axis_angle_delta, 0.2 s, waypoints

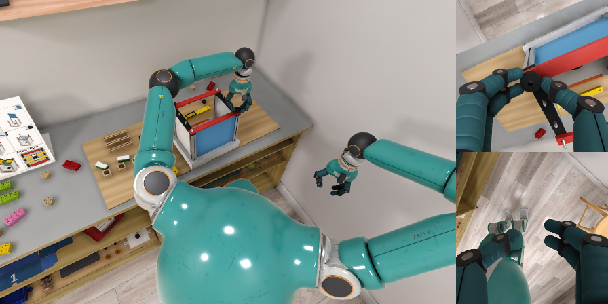R 298 -242 265, 3 1 -100, -6 -100 -1, 31, tips 0 -25 145, 12 23 147, -12 23 147. L 548 160 262, 0 0 -100, -43 90 0, 20, tips 0 19 146, 12 -19 147, -12 -18 147. Base. Camera -240 -3 1001, 59 13 -79, 32 -94 8

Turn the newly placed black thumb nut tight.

right position: 0.0 0.0 0.0; gripper: 3.0; thumb: 0.0 0.1 0.0; index: 0.0 -0.1 0.0; middle: 0.0 -0.1 -0.1
left position: 0.1 0.0 0.0; rotation: 0.00 0.00 -1.00 26.2; gripper: 0.2; thumb: 0.0 -0.9 -0.4; index: 0.0 0.7 -0.3; middle: 0.0 0.7 -0.3
